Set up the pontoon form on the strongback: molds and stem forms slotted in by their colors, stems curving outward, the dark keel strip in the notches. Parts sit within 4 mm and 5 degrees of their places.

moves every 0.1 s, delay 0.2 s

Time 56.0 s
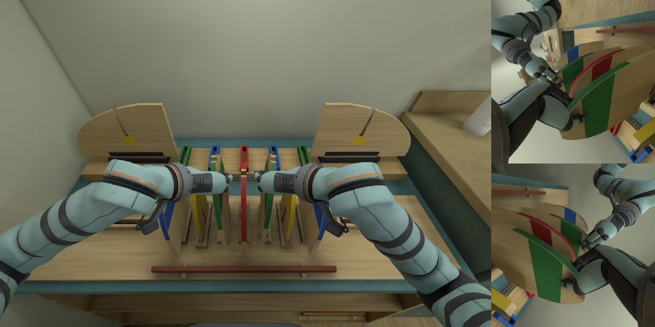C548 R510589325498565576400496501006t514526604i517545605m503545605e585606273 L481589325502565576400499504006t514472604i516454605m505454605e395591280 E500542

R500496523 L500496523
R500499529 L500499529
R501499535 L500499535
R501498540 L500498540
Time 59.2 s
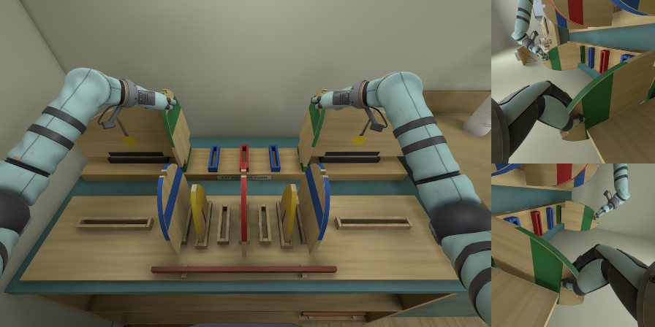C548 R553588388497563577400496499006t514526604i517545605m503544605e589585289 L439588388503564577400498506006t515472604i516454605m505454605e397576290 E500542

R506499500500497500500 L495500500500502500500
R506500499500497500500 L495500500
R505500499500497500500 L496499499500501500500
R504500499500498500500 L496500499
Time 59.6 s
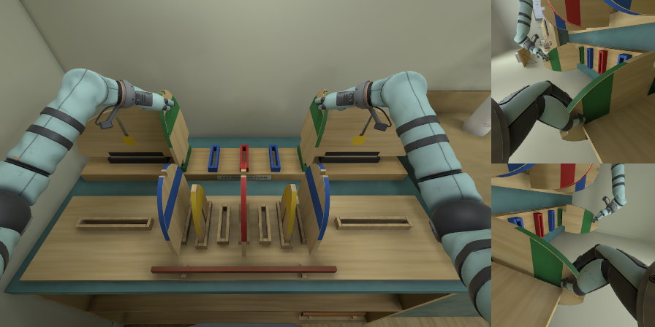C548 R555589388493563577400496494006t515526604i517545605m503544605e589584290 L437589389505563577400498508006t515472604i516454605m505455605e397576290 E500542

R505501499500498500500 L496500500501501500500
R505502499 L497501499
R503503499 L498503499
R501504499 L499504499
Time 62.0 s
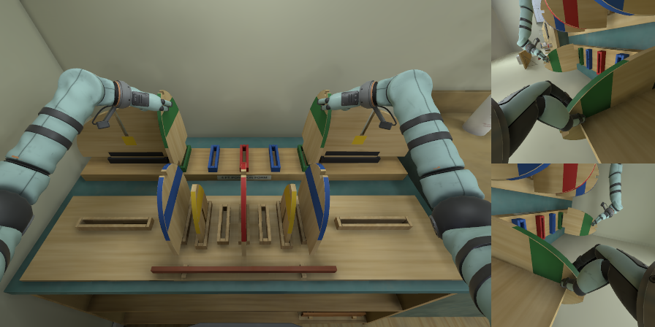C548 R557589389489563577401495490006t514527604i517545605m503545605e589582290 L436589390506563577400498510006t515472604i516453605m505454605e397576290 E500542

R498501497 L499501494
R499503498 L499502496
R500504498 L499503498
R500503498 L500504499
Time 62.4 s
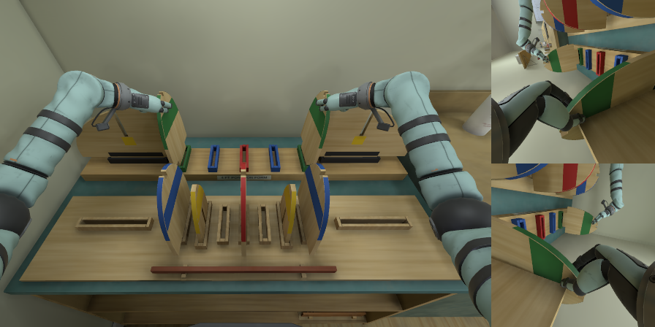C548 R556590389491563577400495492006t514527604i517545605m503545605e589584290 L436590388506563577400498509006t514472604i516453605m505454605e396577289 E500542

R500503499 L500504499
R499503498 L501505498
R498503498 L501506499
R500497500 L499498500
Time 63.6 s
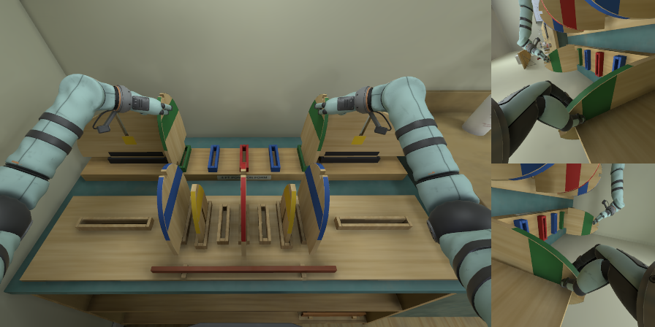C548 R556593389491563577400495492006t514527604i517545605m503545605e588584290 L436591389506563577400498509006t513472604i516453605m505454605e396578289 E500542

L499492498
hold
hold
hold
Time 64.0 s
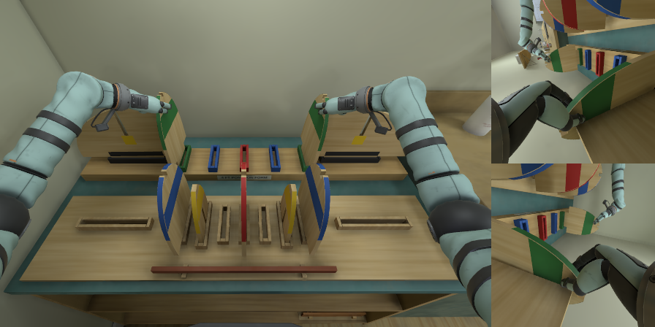C548 R556593389491563577400496492006t514527604i517545605m503545605e589584289 L435590389506563577400498509006t514472604i516453605m505454605e396577289 E500542

L501497498
hold
R500500498 L502497500501499500500
R499502497 L503497502
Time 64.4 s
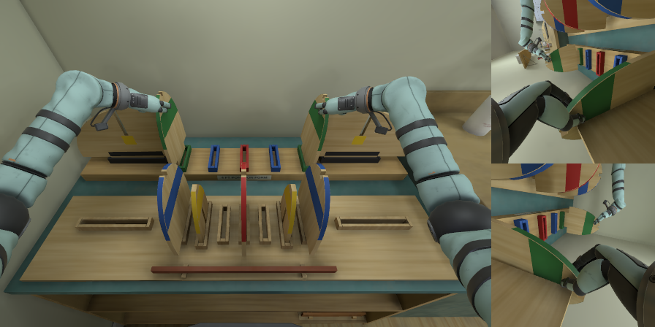C548 R556593389491563577400496492006t514527604i517545605m503545605e589584289 L435590388506563577400498509006t514472604i516453605m505454605e396577289 E500542

R499502497 L504497503500499500500
R498502497 L503497502500499500500
R497502497 L502498502
R497502497 L502499502500499500500
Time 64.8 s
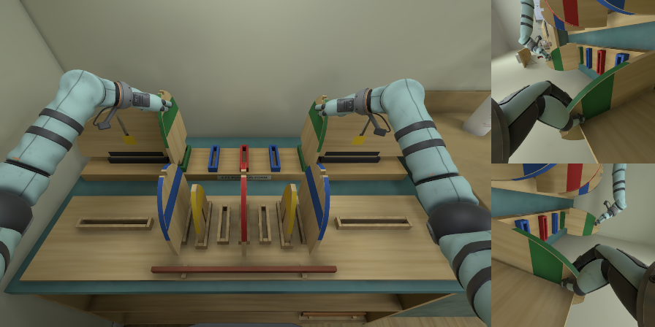C548 R555594388491563577400496492006t514527604i517545605m503545605e588586289 L436589390505563578400498508006t514472604i516453605m505454605e397577290 E500542

R497501498 L502500501
R497501498 L502501499
R497502497 L501501499501500500500
R497502497 L500501499
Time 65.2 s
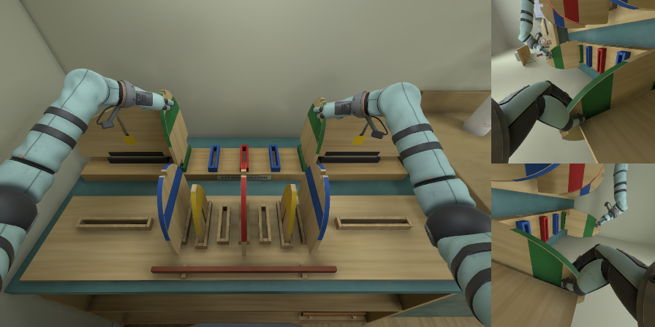C548 R554596388491563577400496492006t514527604i517545605m503545605e588587289 L437590392504563577400498506006t514472604i516453605m505454605e399577291 E500542

R498501497 L500501499
R498501497 L500503499
L500504499
R500498499 L500498499
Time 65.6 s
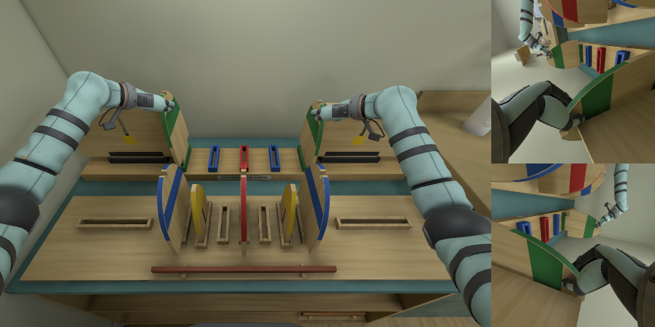C548 R553598388491563577400496492006t514527604i517545605m503545605e587588288 L437591392504563578400498506006t514472604i516453605m505454605e399577292 E500542

hold
hold
hold
hold
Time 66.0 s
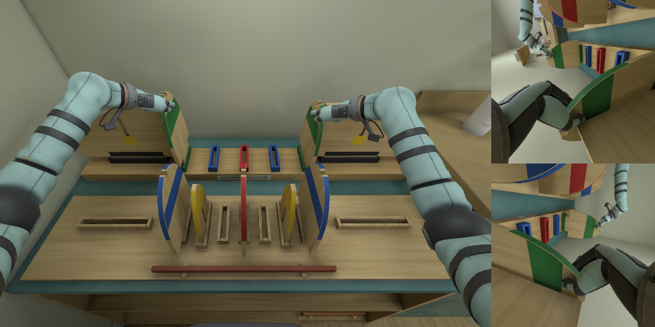C548 R553598388491563577400496492006t513527604i517545605m503545605e587588288 L437591392504563578400498506006t514472604i516453605m505454605e399577292 E500542

hold
L500496499
L500493499
L500491498
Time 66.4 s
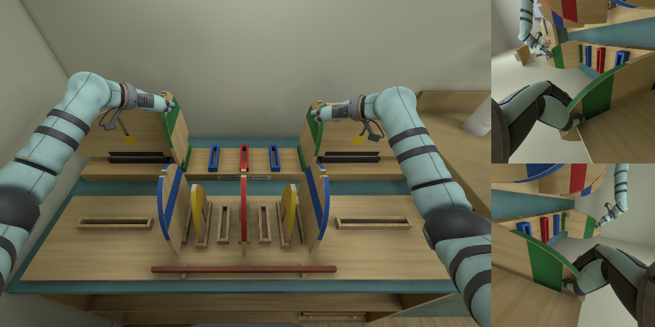C548 R553598388491563577400496492006t513527604i517545605m503545605e587588288 L437591392504563578400498506006t514472604i516453605m505454605e399577291 E500542

L500492498
hold
L501497498
L501497498
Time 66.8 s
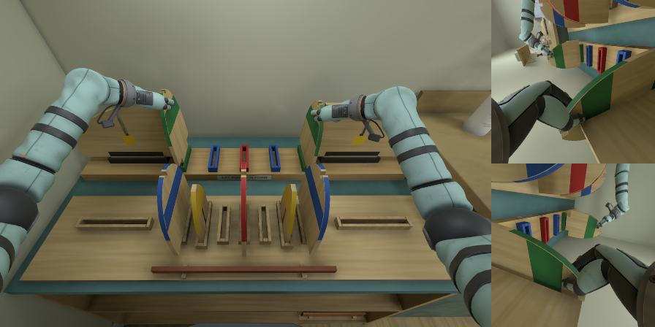C548 R553598387491563577400496492006t513527604i517545605m503545605e588588288 L437589392504563578400498506006t514472604i516453605m505454605e399576292 E500542

hold
hold
L499498496
L498499494501501500500
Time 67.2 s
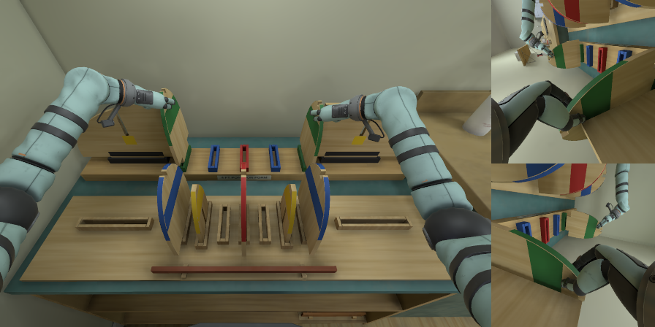C548 R553598387491563577400496492006t513527604i517545605m503545605e588588288 L437589392504563578400498506006t515472604i516453605m505454605e399576292 E500542

L497499493501502500500
L497499494500502500500
L498501495
L499502496500501500500
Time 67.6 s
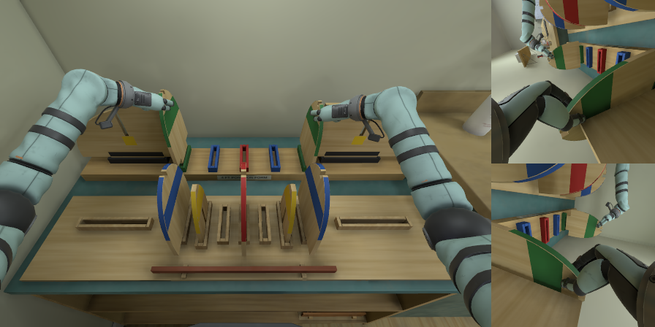C548 R553598387491563577400496492006t513527604i517545605m503545605e588588288 L437589390505562578400498508006t515472604i516453605m505454605e397577290 E500542

L500502497
L500502498
L500503498
L500503498
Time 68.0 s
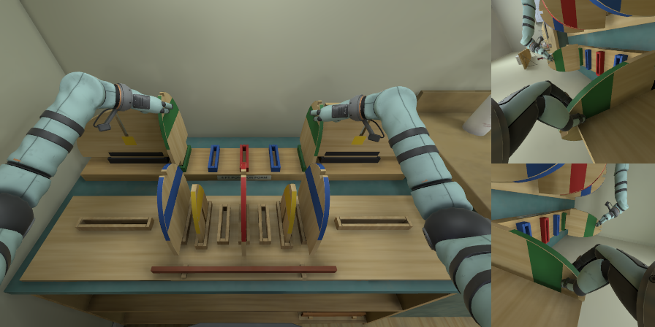C548 R553598387491563577400496492006t513527604i517545605m503545605e588588288 L436591389506563578400498510006t515472604i516453605m505454605e397578290 E500542

L501504498
L502506498
L498498499
hold
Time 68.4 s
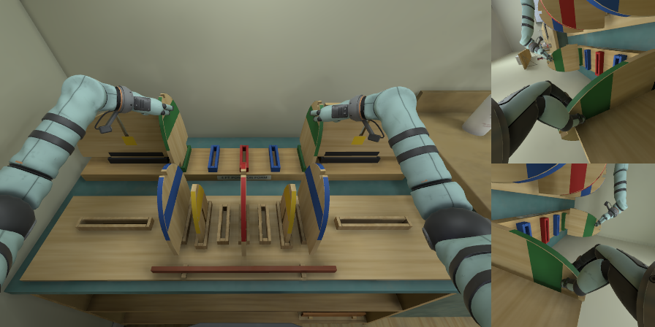C548 R553598388491563577400496492006t513527604i517545605m503545605e587588288 L436592390506562578400498509006t513472604i516453605m505454605e397579290 E500542

hold
hold
hold
hold
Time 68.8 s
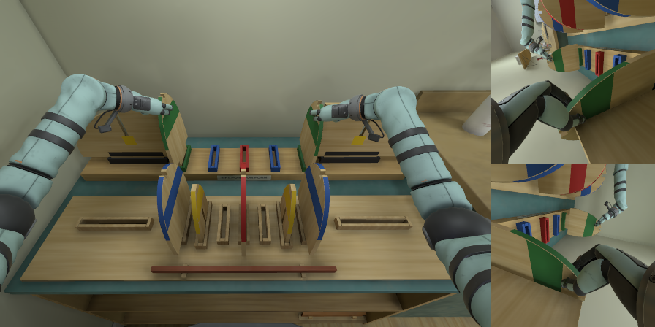C548 R553598388491563577400496492006t513527604i517545605m503545605e587588288 L436592389506563578400498510006t514472604i516453605m505454605e397578290 E500542

L499495499
L498492499
L499489498
L500489498
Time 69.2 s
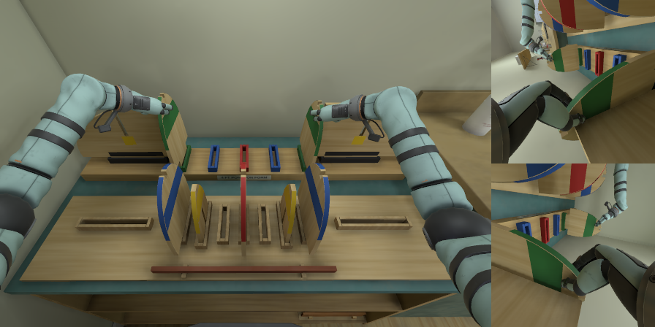C548 R553598387491563577400496492006t513527604i517545605m503545605e588588288 L436591389506563578400498510006t514472604i516453605m505454605e397578290 E500542

hold
hold
hold
L500498499
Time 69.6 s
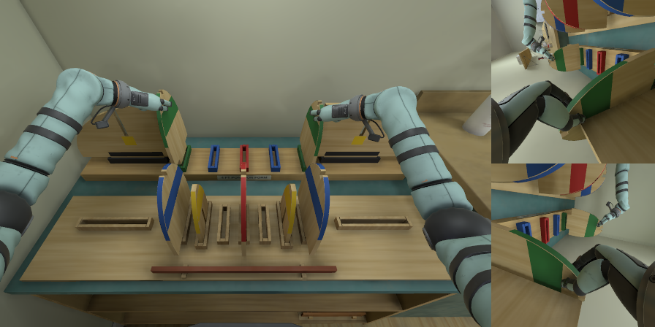C548 R553598387491563577400496492006t513527604i517545605m503545605e587588288 L436589389506563578400498510006t514472604i516453605m505454605e397577290 E500542

L500498501
L501498503
L501498503500499500500
L500499502
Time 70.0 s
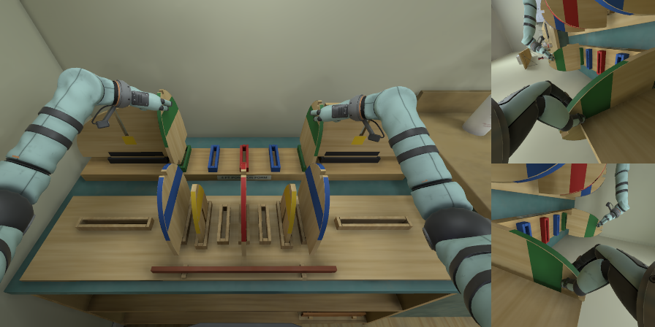C548 R553598387491563577400496492006t513527604i517545605m503545605e588588288 L436589391506563578400498510006t514472604i516453605m505454605e398576291 E500542

L500501500
L500502500
L500501500
L500501499
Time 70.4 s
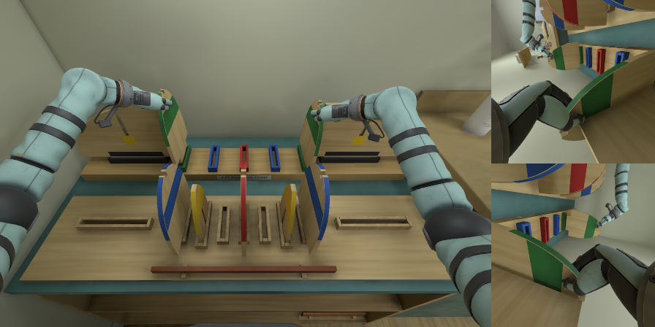C548 R553598387491563577400496492006t513527604i517545605m503545605e587588288 L436590392506563578400498509006t514472604i516453605m505454605e399576292 E500542

L500501499
L500502498
L500502498
L501502497
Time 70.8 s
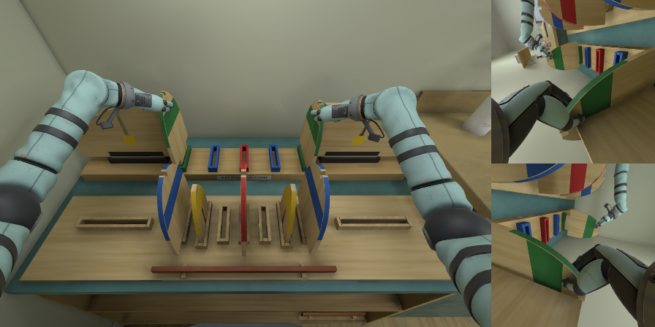C548 R553598387491563577400496492006t513527604i517545605m503545605e588588288 L436592392506563578400498509006t514472604i516453605m505454605e400577292 E500542

L501502496
L502502496
L503501496
L503501495
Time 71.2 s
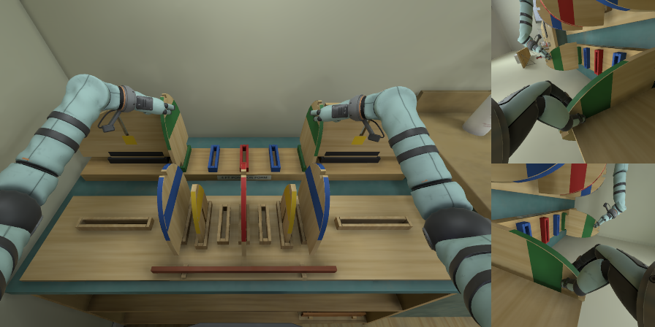C548 R553598387491563577400496492006t513527604i517545605m503545605e588588288 L437594391506563578400498509006t514472604i516453605m505454605e399578291 E500542

L503501495
L503501495
L503501495
L502501496
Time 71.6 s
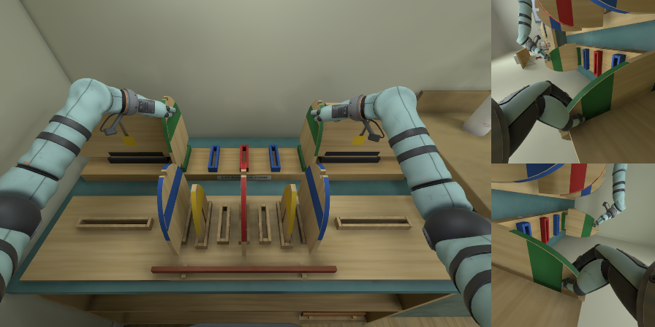C548 R553598387491563577400496492006t513527604i517545605m503545605e588588288 L438595390505563578400498509006t514472604i516453605m505454605e399580290 E500542

L502501496
L503501495
L503502495
L502501496
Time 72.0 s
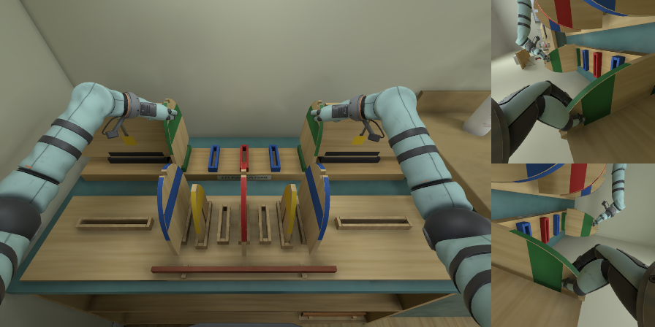C548 R553598387491563577400496492006t513527604i517545605m503545605e588588288 L439597389506563578400498509006t514472604i516453605m505454605e398581289 E500542

hold
hold
hold
hold
R500497498t503523491i500484493m501492496 L501497498t503477490i501515493m500509495
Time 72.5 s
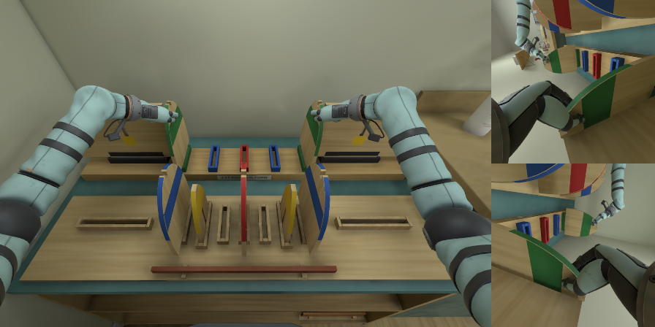C548 R553598387491563577400496492006t513527604i517545605m503545605e588588288 L439598388506563578400498509006t514472604i516453605m505454605e398582288 E500542

Rt501510497i500493497m500497498 Lt501490497i500507497m500504498
Rt500499500i501500500m500501500 Lt499500500i499500500m499500500
Rt500499500i501501500 Lt499501500i498499500m499499500
Rt500499500i500502500m500502500 Lt499501500i499498500m500498500
Rt500499500i500502500m500502500 Lt500501500i499498500m501498500
Rt500496500i500505500m500505500 L500498499t500504500i499495500m501495500
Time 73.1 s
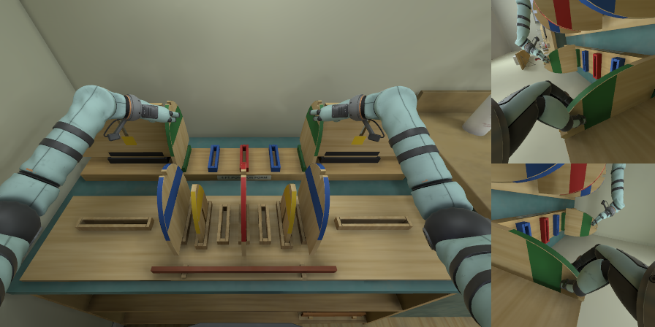C548 R553597387491563577400496492010t514524604i517547606m502547605e588588288 L440597388506563578400498509010t514475605i516452605m504452606e398582289 E500542

Rt500491500i500512500m500512500 Lt499509500i500489500m500489500
R501499499t499489500i501514500m501512500 L499498499t499511500i501487500m500486500
R502498499t499494500i501511500m501511500 Lt499507500i501490500m499490500
R503497499 L497498499
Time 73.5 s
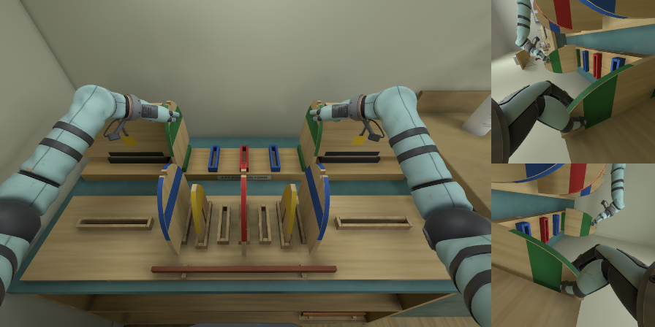C548 R553597387491563577400495492024t513519605i517555606m502555605e588588288 L439597388506563578400498509023t513480605i516444605m505444606e398582289 E500542

R505496498 L496497498i501498500m499498500
R506493497 L495492497
R505488495t500501500 L495487495
R503483493 L497483493
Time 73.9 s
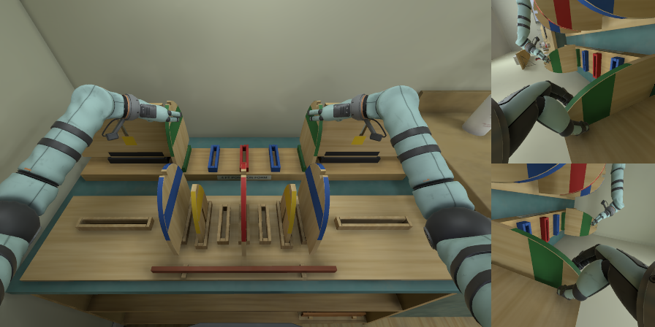C548 R555597387491563577400496492037t513514604i518563606m503563605e589587288 L438597388506563578400498509036t513485605i517437605m504437606e397581288 E500542

R502479491 L499479491
R500475484 L501474484
R497473476499501500500 L503473476499499500500
R493480465498501499500 L507480465499498499500
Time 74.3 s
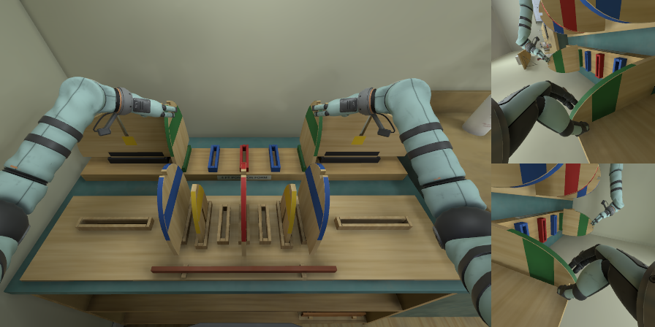C548 R556589384491563577400496492036t513515604i518563606m503563605e593585286 L437589385506563578400498509036t513485605i517437605m504436606e393578287 E500542

R490489457498501499500 L510489456498498499500
R489495453498502499500 L511496453497499499500
R488498452497502499500 L512499452497499499500
R487502452497501499500e514509477 L513501452497498499500
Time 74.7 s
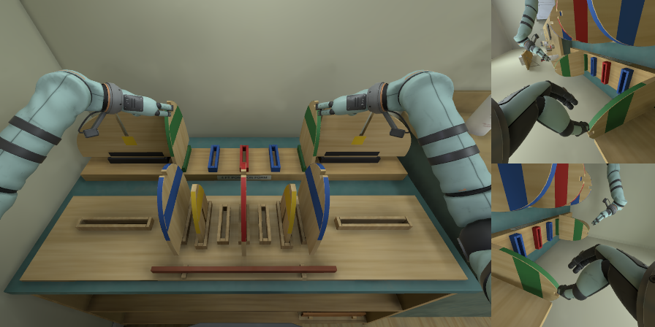C548 R553582369494565576400497494036t513515604i518563606m503563605e602587278 L440582369503564577400499506036t513485605i517437605m504436606e383577277 E500542

R487504453497501499500 L513504453497498500500
R488506453497502500500 L513506453497499499500
R488509454497502500500 L512508454497499499500
R489510457498501499500e508508480 L511510457497499499500
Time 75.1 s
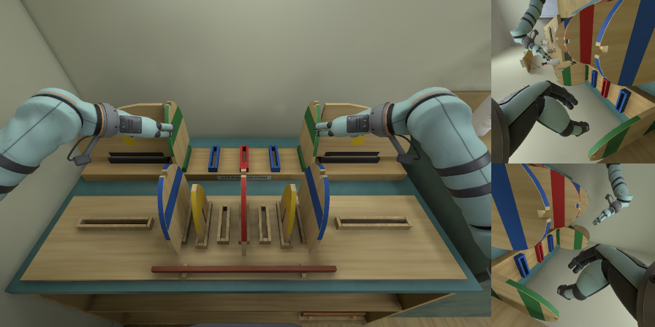C548 R547584349498568574400499498036t513515604i518563606m503563605e609591268 L445584349501567574400499503036t513485605i517437605m504436606e375577267 E500542

R490510462498501499500e505508483 L510510462497499500500
R493508472e503505487 L508508472498499500500
R495505482498500500500e502503492 L505505482
R498502491 L503502490499500499500
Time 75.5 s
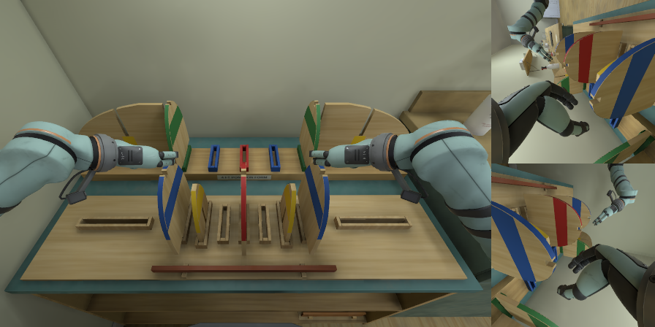C548 R543588331500570572400500500036t513515604i518563606m503563605e612594260 L449588332500570572400500501036t513485605i517437605m504436606e371577259 E500542

hold
hold
R500498499
hold
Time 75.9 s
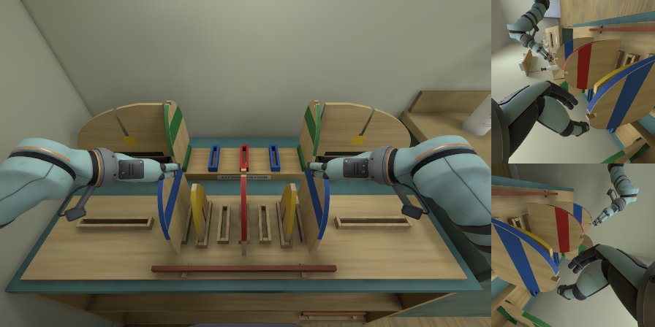C548 R542590328500571571400500500036t513515604i518563606m503563605e612594259 L450590328501570571400501500036t513485605i517437605m504436606e371578258 E500542

R500497501
R501493507500499501500
R503488516500498502500
R504482524501497502500
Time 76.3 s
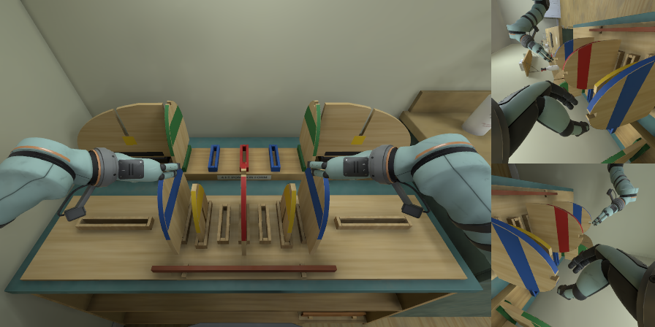C548 R542588330499571571400499500036t513515604i518563606m503563605e612593260 L450590328501570571400501500036t513485605i517437605m504436606e371577258 E500542

R505477530501496503500
R507472535501495503500e491486527
R509469538501494503500e489484529
R512470538502493502500e489482528
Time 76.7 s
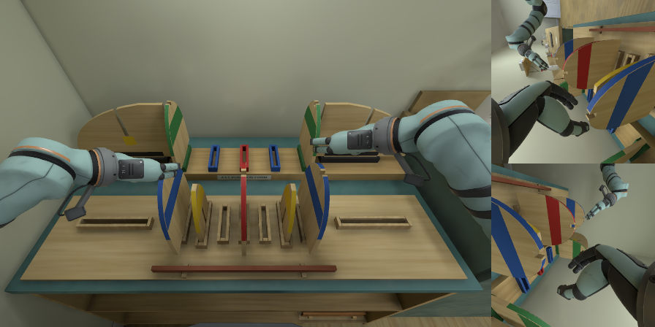C548 R544579343492570571400495493036t513515604i518563606m503563605e610587269 L450590328501570571400501500036t513485605i517437605m504436606e371577258 E500542

R514477539503495501500
R512494541502499498500
R509509543501504495500
R505518544500507495500
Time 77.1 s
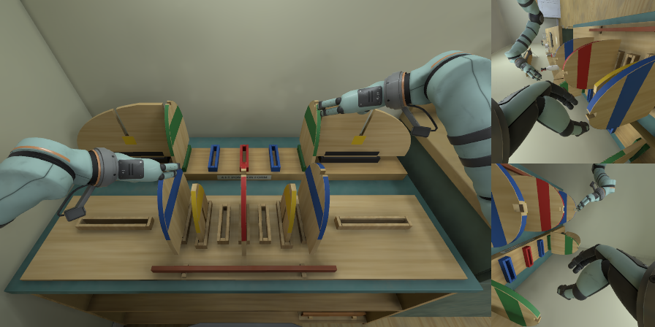C548 R549571361486569571401495486036t513515604i518563606m503563605e604580281 L450590328501570571400501500036t513485605i517437605m504436606e371577258 E500542

R502520542499508495500
R500518537499508496500
R500515530500507496500
R500510521500505497500
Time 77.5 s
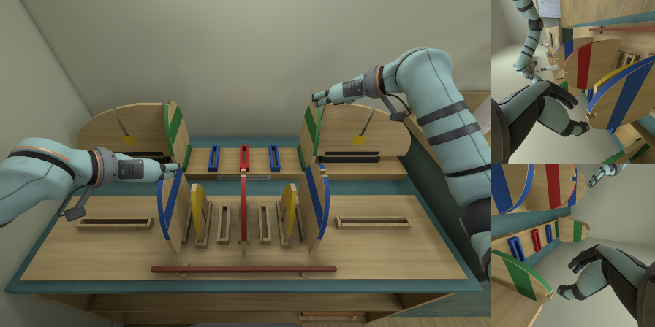C548 R551579379497571571400501496036t513515604i518563606m503563605e595578289 L451590328501570571400501500036t513485605i517437605m504436606e371577257 E500542

R500506513500503498500
R500502505
hold
R500499499
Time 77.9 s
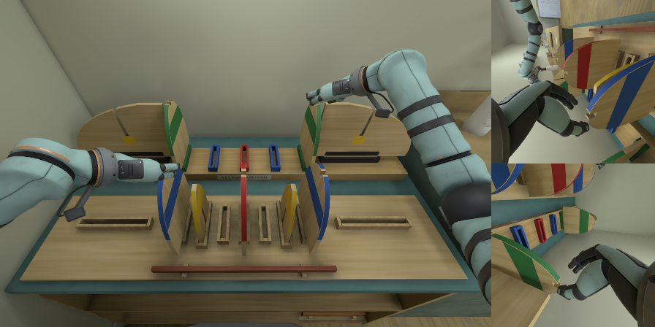C548 R551583386503571570400504500036t513515604i518563606m503563605e590576293 L451590328501570571400501500036t513485605i517437605m504436606e371577257 E500542

hold
hold
R501509500t500504500i500495500m500496500
R501519501t500505500i500494500m500495500
R500524501t500505500i500494500m500495500
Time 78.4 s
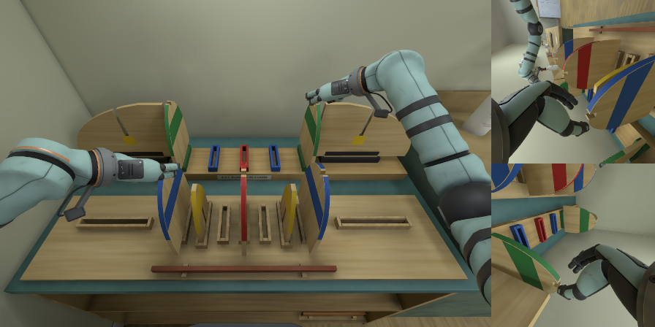C548 R551585387503571570400504500034t513516605i518562606m503563605e590577293 L451590328501570571400501500036t513485605i517437605m504436606e371577257 E500542

R500526501500501500500t500504500i500494500m500495500
R500521501t500504500i500494500m500495500
R501514500t500504500i500494500m500495500
R500506499t500505500i500494500m500495500
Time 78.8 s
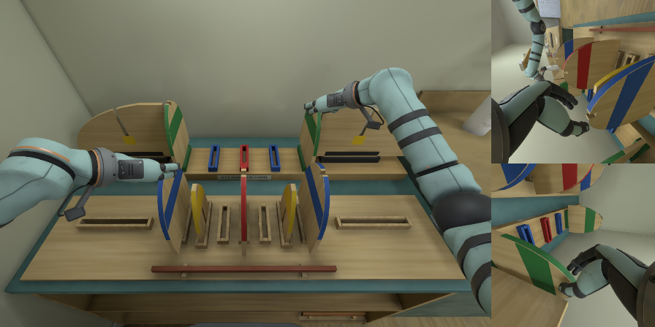C548 R551595388503571570400504501023t513521605i518555606m503557605e588582291 L450590328501570571400501500036t513485605i517437605m504436606e371577257 E500542

Rt500504500i500494500m500495500
Rt500505500i500494500m500495500
Rt500505500i500493500m500495500
Rt499500500i500498499m500495500
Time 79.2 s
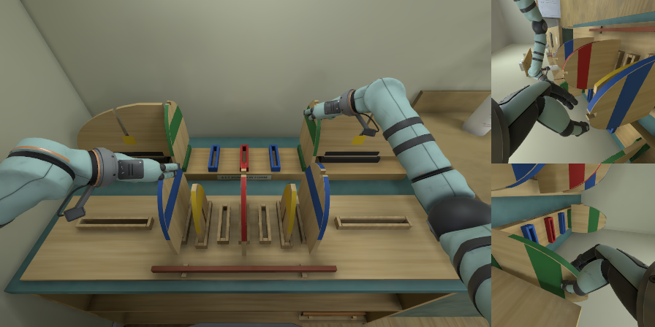C548 R551598388503571570400504501012t513525605i518549606m503551605e588583291 L451590328501570571400501500036t513485605i517437605m504436606e371577257 E500542

Rm500494500
Rt500510497i499492497m500498498
Rt502522492i499486495m500497497
Rt504532486i498480491m501494495
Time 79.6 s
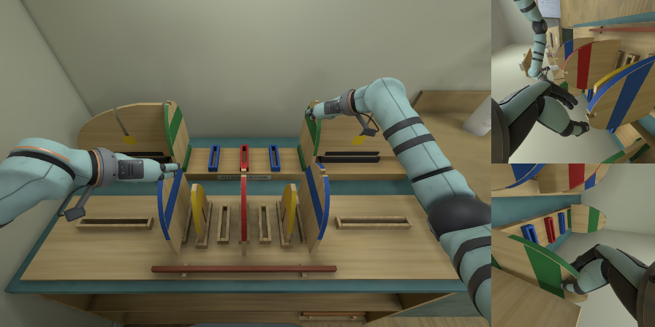C548 R551598388503571570400504501010t513524605i518546605m503546606e588583291 L451590328501570571400501500036t513485605i517437605m504436606e371577257 E500542

Rt504532485i498479490m501491495
hold
Ri497478489
hold
hold
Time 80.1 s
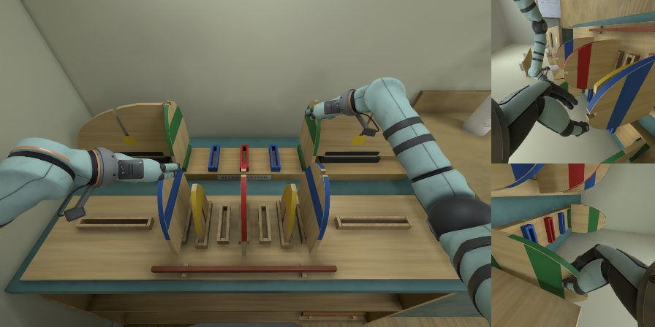C548 R551598388503571570400504501006t513527605i518546606m504546605e588583291 L451590328501570571400501500036t513485605i517437605m504436606e371577257 E500542

Rt505530486
hold
Rt504530486
hold
hold
Rt503530486
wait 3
R501499499
R503499499
R504500500
R505500500
hold
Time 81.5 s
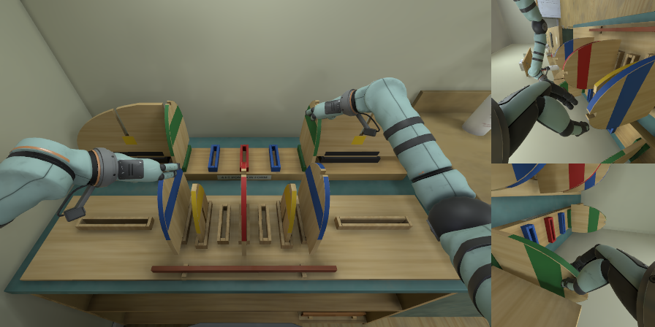C548 R552598388503571570400503501006t513527605i518546606m504546605e588583291 L451590328501570571400501500036t513485605i517437605m504436606e371577257 E500542

R502500499
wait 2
Rt503523491i498483493m500493497
R501499499t501508498i499494498m500498499
Rt500499500i500501500m500501500
Rt500499500i500501500
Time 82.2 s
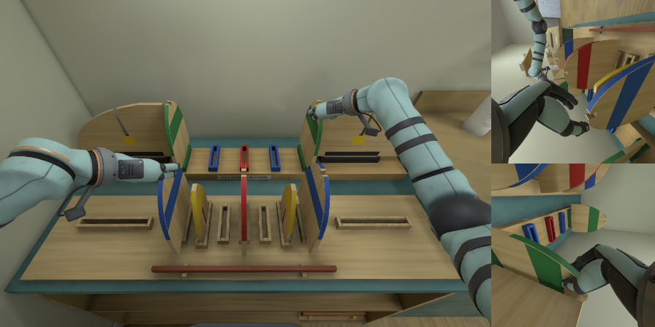C548 R553598388503571570400503501007t513527605i518546606m504546605e589583291 L451590328501570571400501500036t513485605i517437605m504436606e371577257 E500542

Rt500499500i500502500m500502500
Rt500499500i500502500m500503500
Rt500496499i500507499m500506500
Rt500491499i500514498m500511500
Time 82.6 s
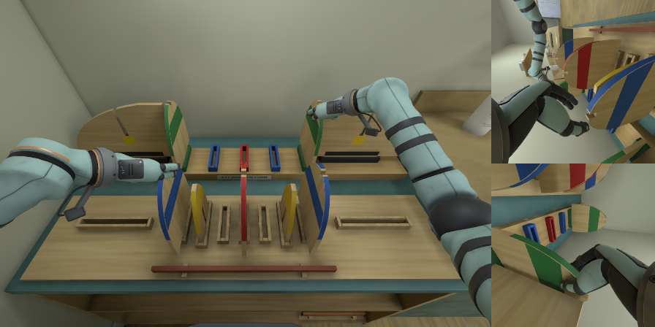C548 R553598388503571570400504501012t513524605i518548606m504549605e588583291 L451590328501570571400501500036t513485605i517437605m504436606e371577257 E500542

R501498499t500490500i500515499m500513501
R502498499t500494500
R503498499i500504500
R504496498
